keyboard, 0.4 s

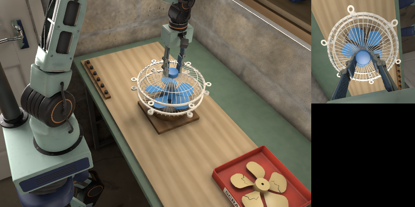R 99 664 864, 0 100 0, -88 0 -47, 45. Base. Camera 913, 4 70 71, 100 -5 0

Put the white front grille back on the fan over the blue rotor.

> f8 w1 x10
